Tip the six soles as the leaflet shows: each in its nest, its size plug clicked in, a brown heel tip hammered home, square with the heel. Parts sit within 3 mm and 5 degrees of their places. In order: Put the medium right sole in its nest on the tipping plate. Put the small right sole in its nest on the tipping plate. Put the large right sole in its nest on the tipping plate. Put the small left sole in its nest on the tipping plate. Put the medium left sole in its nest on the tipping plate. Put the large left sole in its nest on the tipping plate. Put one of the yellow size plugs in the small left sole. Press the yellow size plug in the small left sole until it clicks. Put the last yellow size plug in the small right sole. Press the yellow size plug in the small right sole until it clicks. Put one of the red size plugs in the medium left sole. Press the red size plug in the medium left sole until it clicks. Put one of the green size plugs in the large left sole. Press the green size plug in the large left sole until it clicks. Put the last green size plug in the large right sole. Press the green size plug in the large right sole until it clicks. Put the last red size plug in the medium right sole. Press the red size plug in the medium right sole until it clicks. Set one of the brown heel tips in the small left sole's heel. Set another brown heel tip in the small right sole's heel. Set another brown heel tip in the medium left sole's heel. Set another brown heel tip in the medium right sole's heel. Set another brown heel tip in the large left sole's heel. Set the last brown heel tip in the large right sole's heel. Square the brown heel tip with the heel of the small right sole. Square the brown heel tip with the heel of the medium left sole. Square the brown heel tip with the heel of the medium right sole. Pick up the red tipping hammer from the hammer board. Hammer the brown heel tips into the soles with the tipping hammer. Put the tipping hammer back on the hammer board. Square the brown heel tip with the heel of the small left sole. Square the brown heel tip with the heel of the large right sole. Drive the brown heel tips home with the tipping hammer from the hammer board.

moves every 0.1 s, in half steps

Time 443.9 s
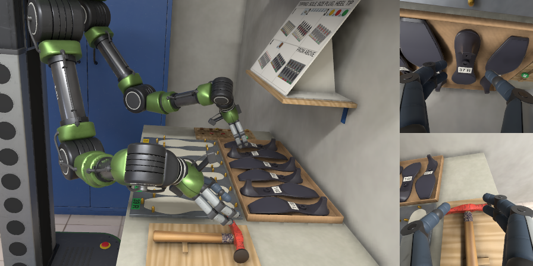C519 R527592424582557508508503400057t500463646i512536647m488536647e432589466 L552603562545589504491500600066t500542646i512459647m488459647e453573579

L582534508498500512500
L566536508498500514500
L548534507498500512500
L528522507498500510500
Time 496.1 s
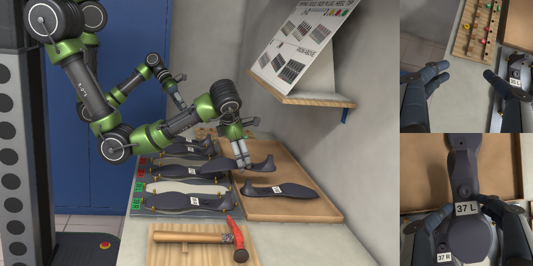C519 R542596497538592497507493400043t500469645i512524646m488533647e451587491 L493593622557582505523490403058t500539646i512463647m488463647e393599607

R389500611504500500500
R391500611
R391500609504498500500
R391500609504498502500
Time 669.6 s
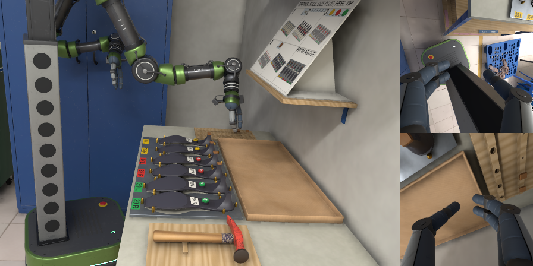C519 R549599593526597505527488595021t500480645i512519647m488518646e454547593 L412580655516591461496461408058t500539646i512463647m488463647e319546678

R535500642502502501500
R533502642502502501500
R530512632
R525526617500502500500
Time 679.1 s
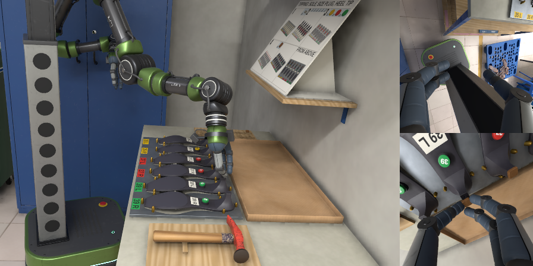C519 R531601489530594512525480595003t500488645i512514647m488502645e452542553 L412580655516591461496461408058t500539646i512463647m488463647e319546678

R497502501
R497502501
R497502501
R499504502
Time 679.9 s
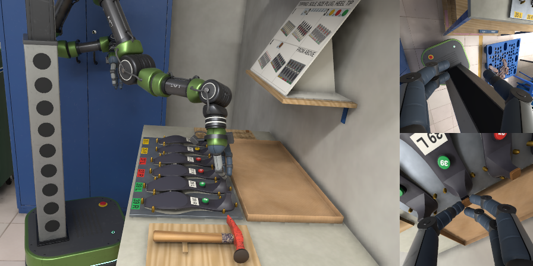C519 R531603489531594512525480595003t500488645i512514647m488502645e452542553 L412580655516591461496461408058t500539646i512463647m488463647e319546678

hold
hold
hold
hold
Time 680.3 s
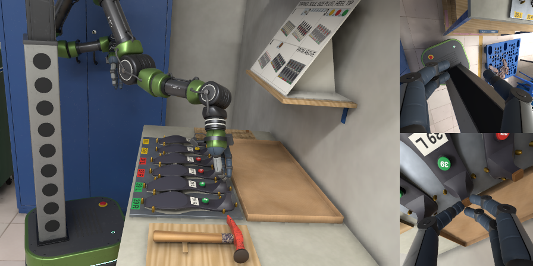C519 R531604489531594512525479595003t500488645i512514647m488502645e452542553 L412580655516591461496461408058t500539646i512463647m488463647e319546678

Rt500502500i500496499
Rt500500499i500499500
Rt500499500i500502500m500502500
Rt500497500i500503500m500503500
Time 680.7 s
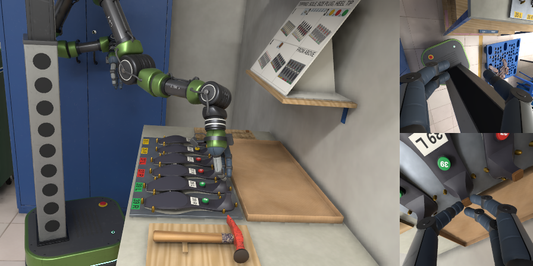C519 R531604489531594512525480595005t500487645i512515647m488502645e452542553 L412580655516591461496461408058t500539646i512463647m488463647e319546678

Rt500496500i500504500m500505500
Rt500493500i500506500m500512501
Rt500495500i500503500m500513501
Rm500511501
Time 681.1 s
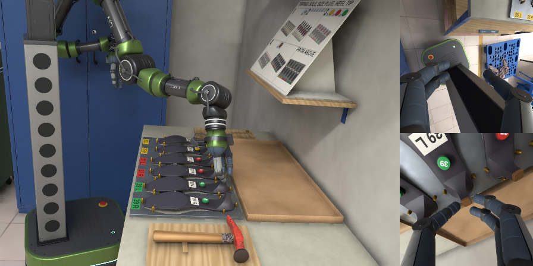C519 R531604489531594512525480595020t500481645i512520647m488514646e452542553 L412580655516591461496461408058t500539646i512463647m488463647e319546678

Ri500499500m500506501
Rm500503501
R500486504
R502462511
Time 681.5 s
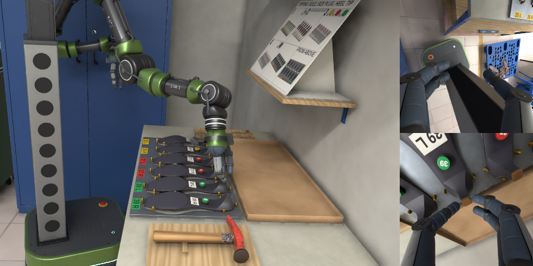C519 R531603489531594512525480595022t500480645i512519647m488518647e452542553 L412580655516591461496461408058t500539646i512463647m488463647e319546678

R506452539
R514462580499502497500
R521480618
R528494638
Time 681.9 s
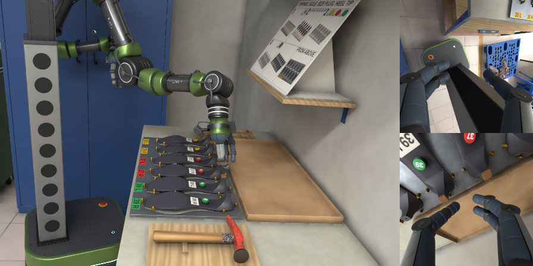C519 R534597501532594511525480595022t500480645i512519647m488518647e450545559 L412580655516591461496461408058t500539646i512463647m488463647e319546678

R530498645498502499500
R531500647
R529500646
R529500646501502498500
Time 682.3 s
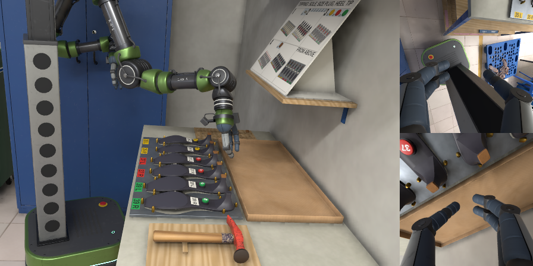C519 R539598525532594510526481595022t500480645i512519647m488519647e448549569 L412580655515591461496461408058t500539646i512463647m488463647e319546678

R529502646501502498500
R529500646499502497500
R528500648
R529500646
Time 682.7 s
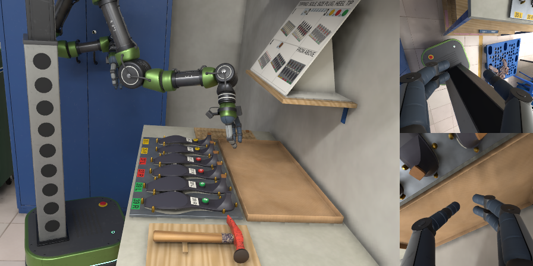C519 R544598548533594509527482594022t500480645i512519647m488519647e447551578 L412580655515591461496461408058t500539646i512463647m488463647e319546678

R529500646501502498500
R529502646
R529500646499502497500
R531498645
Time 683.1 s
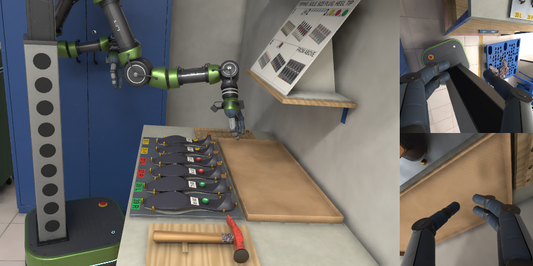C519 R549598571534594508528482594022t500480645i512519647m488519647e449550585 L412580655515591461496461408058t500539646i512463647m488463647e319546678

R533500646
R534500644500502500500
R536500645500502500500
R536500645498502499500
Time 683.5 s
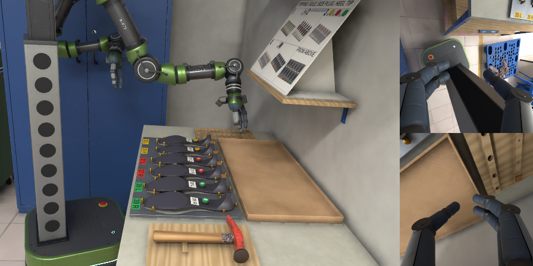C519 R554599592534594507529482594022t500480645i512519647m488519647e455547592 L412580655516591461496461408058t500539646i512463647m488463647e319546678

R541498643
R546498640
R552506632501502498500
R552518619
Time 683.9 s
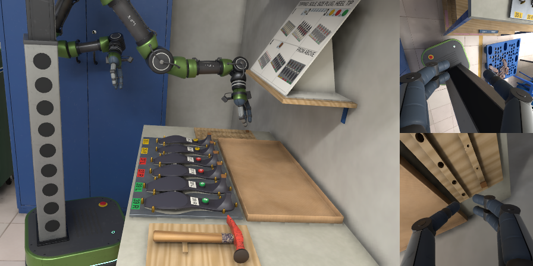C519 R563600617535594505530483594022t500480645i512519647m488519647e465540603 L412580655516591461496461408058t500539646i512463647m488463647e319546678

R543534594
R526548560
R512548530
hold
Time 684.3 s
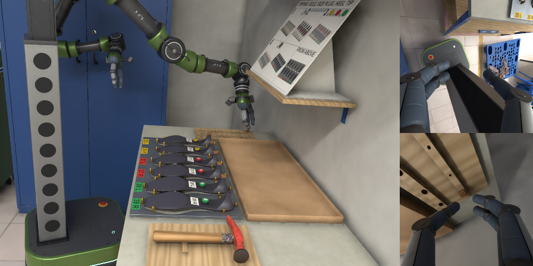C519 R568607627535594505530483594022t500480645i512519647m488519647e475529610 L412580655516591461496461408058t500539646i512463647m488463647e319546678

R499514502
hold
hold
hold
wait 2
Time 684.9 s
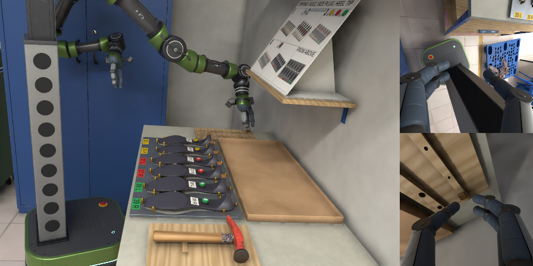C519 R568608627535593506530483594022t500480645i512519647m488519647e476528611 L412580655516591461496461408058t500539646i512463647m488463647e319546678

hold
R497498497
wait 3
R496506499498496499500
R494514498498494499500
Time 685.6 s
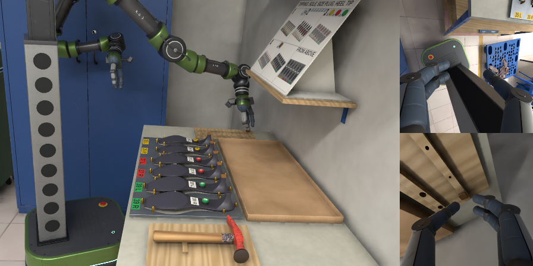C519 R568608626535593506530483594022t500480645i512519647m488519647e476528610 L412580655516591461496461408058t500539646i512463647m488463647e319546678

R494520498
R496520499500496500500
R498514499
hold
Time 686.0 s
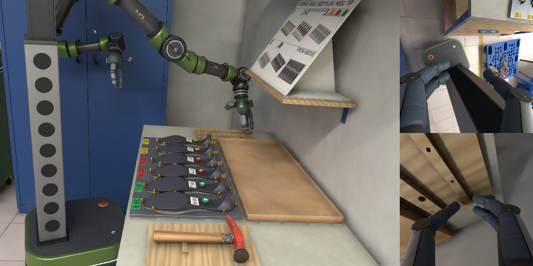C519 R567612626535593506527483595022t500480645i512519647m488519647e476528611 L412580655516591461496461408058t500539646i512463647m488463647e319546678

hold
hold
hold
Rt500505500i500494500m500495500
hold
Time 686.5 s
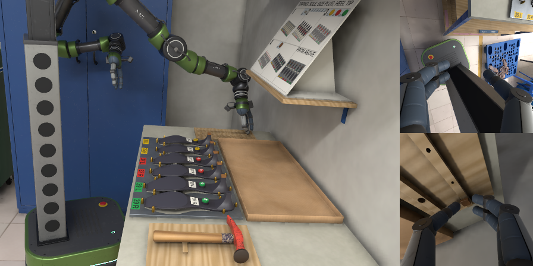C519 R567612626535593506527483595017t500482645i512517647m488517647e477527611 L412580655516591461496461408058t500539646i512463647m488463647e319546678

Ri500494500m500495500
Rt500505500i500494500m500495500
Ri500494500m500495500
Rt500499500i500499499m500495500
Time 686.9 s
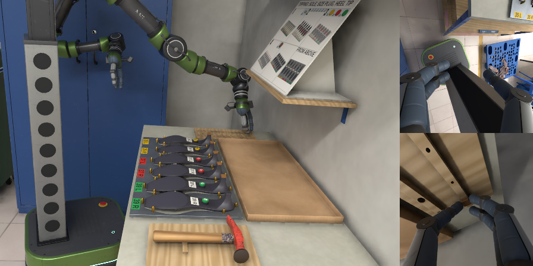C519 R567612626535593506527483595009t500486646i512513648m488511647e477527611 L412580655516591461496461408058t500539646i512463647m488463647e319546678

Rm500495500
Rm500495500
Rt500503499i500497499m500499499
Rt500507498i500494498m500498498
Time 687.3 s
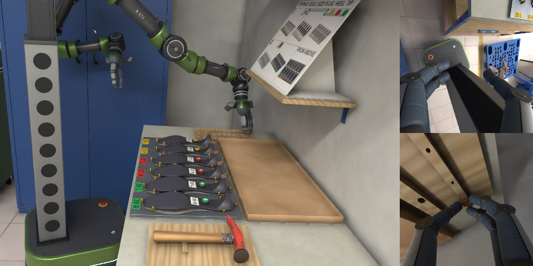C519 R567612626535593506527483595008t500485645i512513647m488506646e477527611 L412580655516591461496461408058t500539646i512463647m488463647e319546678

Rt500508497i500493498m500498498
Ri500493498
R498490499t500505498i500492497
R498478499t500504499i500491497
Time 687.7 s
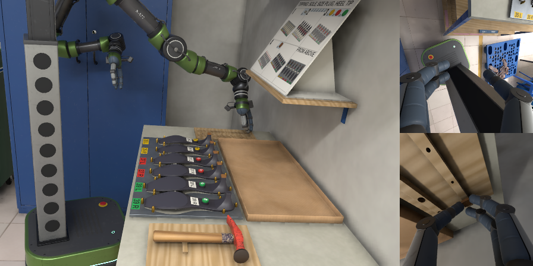C519 R568612626535593506527483595004t500488644i512513647m488505645e477528611 L412580655516591461496461408058t500539646i512463647m488463647e319546678

R494456498
R488430493
R472422472
R455432440
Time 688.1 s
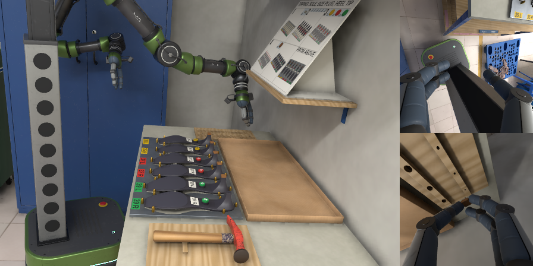C519 R565602624535593506527483595005t500487645i512513647m488505645e472533609 L412580655515591460496461408058t500539646i512463647m488463647e319546678

R446454406
R448472381
R453486366500498500500
R458492359
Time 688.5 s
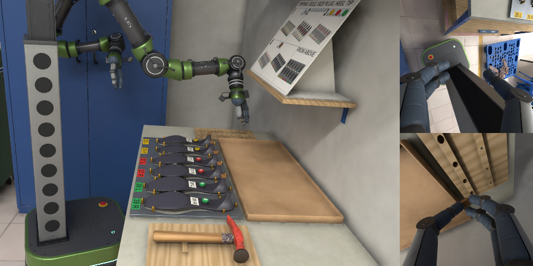C519 R558597606535593507527483595005t500487645i512513647m488505645e460543599 L412580655516591460496461408058t500539646i512463647m488463647e319546678

R463494359
R465494358
R467496358497498501500
R470496357
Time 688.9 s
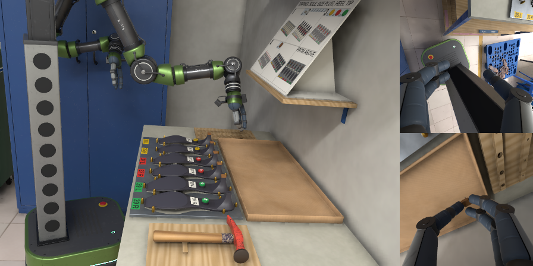C519 R553597583535594507526483595005t500487645i512513647m488505645e453548590 L412580655515591460496461408058t500539646i512463647m488463647e319546678

R470494355
R472494356
R474494357
R476496358498498499500
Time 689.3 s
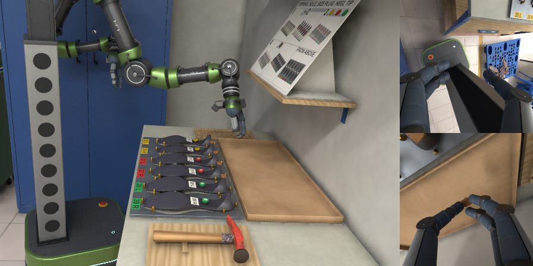C519 R549596560534594507525483595005t500487645i512513647m488505645e449550583 L412580655516591461496461408058t500539646i512463647m488463647e319546678

R477494356
R477494356
R477494356
R477494356
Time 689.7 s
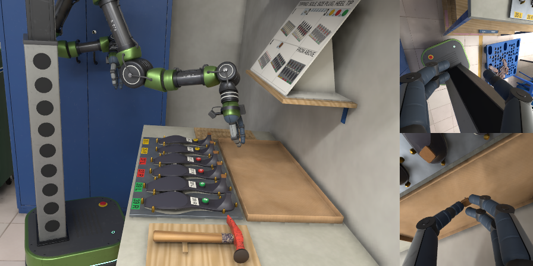C519 R546596540534594507524484596005t500487645i512513647m488505645e449550576 L412580655515591461496461408058t500539646i512463647m488463647e319546678

R477492356500498500500
R475492355
R474492357
R472494356
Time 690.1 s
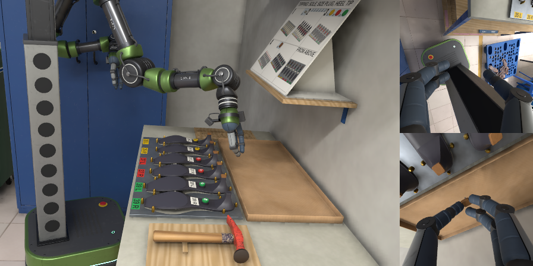C519 R542595514534594508523483596005t500487645i512513647m488505645e451547567 L412580655516591461496461408058t500539646i512463647m488463647e319546678

R472494358499500497500
R472492358498498499500
R472492358t500503499i500491496
R470492357498498499500
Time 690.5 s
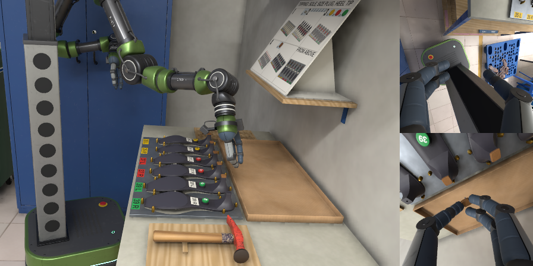C519 R538594491534594509522483596005t500487645i512512647m488505645e454543556 L412580655516591461496461408058t500539646i512463647m488463647e319546678

R469494359
R468496361
R474506380
R480524415
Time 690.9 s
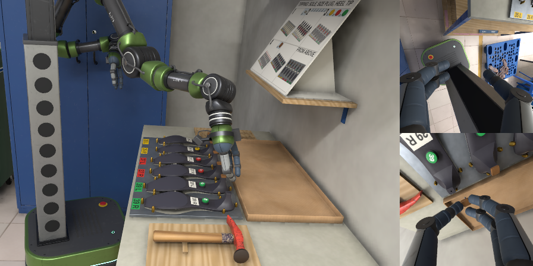C519 R534595469535593509522483596005t500486645i512512647m488505645e457534543 L412580655516591461496461408058t500539646i512463647m488463647e319546678

R487532452498500499500
R493526480
hold
hold
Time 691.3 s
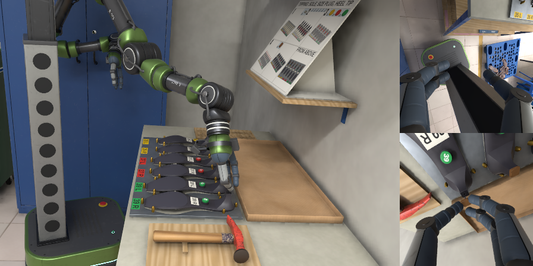C519 R533599465535593508521483596005t500486645i512512647m488505645e458530539 L412580655516591461496461408058t500539646i512463647m488463647e319546678

hold
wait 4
R499496504
hold
hold
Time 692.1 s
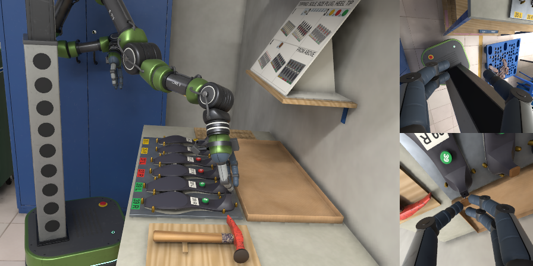C519 R533599465535593508522484596005t500486645i512512647m488505645e458531539 L412580655516591461496461408058t500539646i512463647m488463647e319546678

hold
R497498501
R497502501498504499500
R497506501498508499500
R499508502
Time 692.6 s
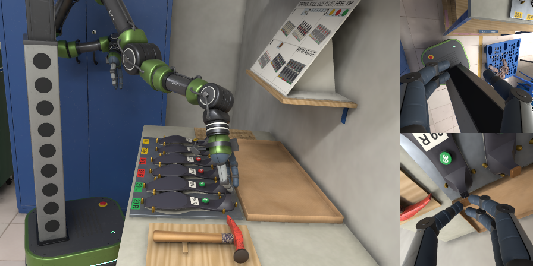C519 R533600465535593507524484596005t500486645i512512647m488505645e458531539 L412580655516591461496461408058t500539646i512463647m488463647e319546678

R499506502
R499504502
R497502501
R497502501
